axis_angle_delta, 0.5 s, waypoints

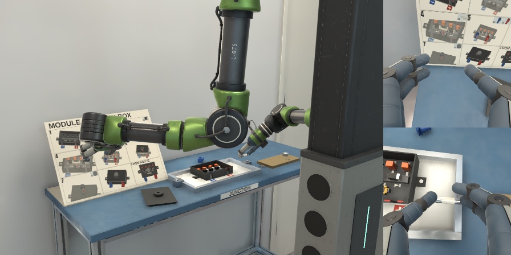R 505 -249 942, 67 -3 -74, 14 -98 16, 27, tips 0 -23 145, 12 15 145, -12 26 146. L 501 402 1060, 82 -3 -58, -3 -100 0, 50, tips 0 34 146, 12 -33 146, -12 -33 147. Base. Camera -617 861 1434, 78 -58 -24, -60 -80 0

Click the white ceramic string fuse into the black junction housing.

right position: 1.9 12.8 -1.4; rotation: -0.02 0.99 0.11 6.5; gripper: 1.2; thumb: 0.0 0.7 -0.2; index: 0.0 -0.1 0.0; middle: 0.0 -1.0 -0.3
left position: 0.0 0.0 0.0; rotation: 0.63 0.00 -0.77 0.4; gripper: 5.0; thumb: 0.0 0.0 0.0; index: 0.0 0.0 0.0; middle: 0.0 0.0 0.0
base: 0.0 0.0 0.0
